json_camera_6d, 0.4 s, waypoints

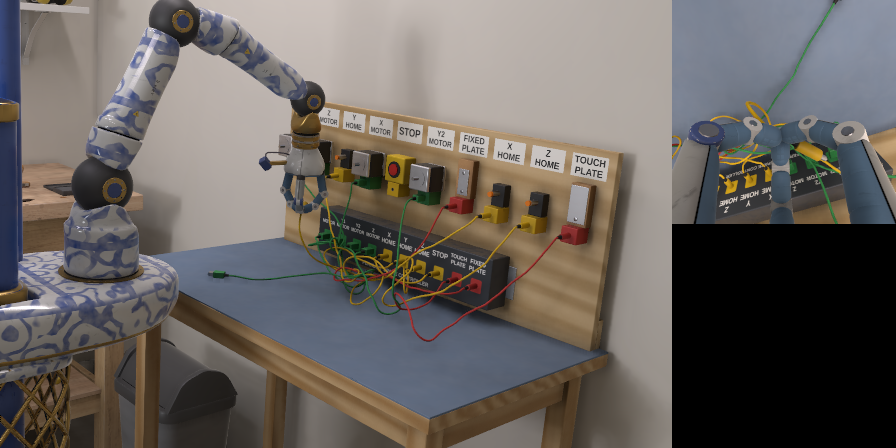R -75 -27 1884, -6 94 33, 13 -32 94, 1, tips 0 -11 130, 7 0 134, -6 0 134. Base. Camera 582, 7 -97 -23
{"arm": {"position": [-0.075, -0.027, 1.884], "rotation": [-0.989, -0.102, 0.105, 0.133, -0.323, 0.937], "gripper": 0.001, "thumb": [0.000, -0.011, 0.130], "index": [0.007, 0.000, 0.134], "middle": [-0.006, 0.000, 0.134]}, "base": [0.000, 0.000, 0.000]}

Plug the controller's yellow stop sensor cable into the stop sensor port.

{"arm": {"position": [-0.003, -0.046, 1.859], "rotation": [-0.846, -0.177, 0.504, 0.534, -0.302, 0.790], "gripper": 0.000, "thumb": [0.000, -0.007, 0.128], "index": [-0.006, -0.003, 0.125], "middle": [0.007, -0.004, 0.125]}, "base": [0.000, 0.000, 0.000]}
